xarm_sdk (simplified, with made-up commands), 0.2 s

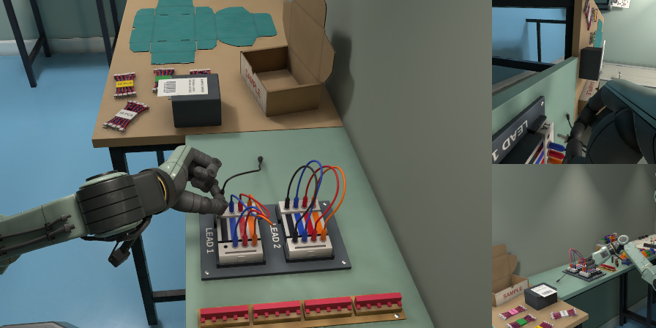R 538 71 72, 81 18 -56, -21 98 0, 0, tips 23 46 128, 25 66 131, 8 54 76, -13 52 67. Base. Camera 516 -525 633, 8 77 -64, 100 -9 1
arm.set_servo_cartesian([537.9, 71.2, 72.1, 179.8, 55.7, -167.8])
arm.set_gripper_position(0)
arm.move_thumb(23.0, 45.6, 128.4)
arm.move_index(25.3, 66.2, 130.9)
arm.move_middle(8.1, 54.0, 75.7)
arm.move_ring(-13.4, 52.1, 67.3)
base.move(0.0, 0.0, 0.0)

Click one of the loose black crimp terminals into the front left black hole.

arm.set_servo_cartesian([539.1, 69.7, 71.3, 180.2, 55.6, -167.7])
arm.move_thumb(24.0, 50.6, 125.4)
arm.move_index(25.3, 62.2, 128.9)
arm.move_middle(8.1, 54.0, 75.1)
arm.move_ring(-13.3, 52.1, 67.2)
base.move(-0.2, 0.0, 0.0)
